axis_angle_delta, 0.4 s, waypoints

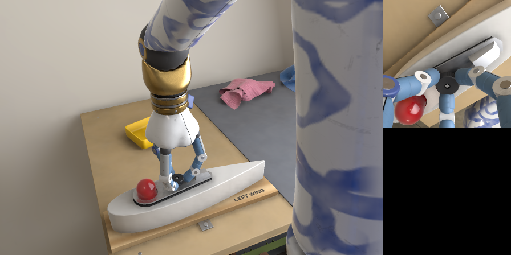R 394 42 925, 0 0 -100, -93 -36 0, 21, tips 0 -18 146, 16 10 146, -17 9 146. Base. Camera -39 168 1306, 80 -30 -52, -38 -92 -5

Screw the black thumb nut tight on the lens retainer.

position: 0.0 0.0 0.8; rotation: -0.01 -0.01 1.00 12.8; gripper: 2.5; thumb: 0.0 -0.3 0.0; index: 0.2 0.1 0.1; middle: -0.2 0.1 0.1
base: 0.0 0.0 0.0
